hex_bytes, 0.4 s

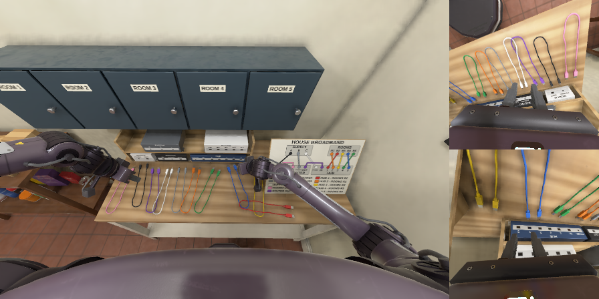R 99 642 401, -18 79 58, -96 -2 -27, 28. L -376 564 289, 11 97 22, -92 1 40, 28. Base. Head 0 52. Camera 769, 0 79 61, 100 0 0

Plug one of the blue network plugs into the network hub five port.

7FE8BBA6280E87C7AABF179D6538C58D564BABDBF1800800800800800
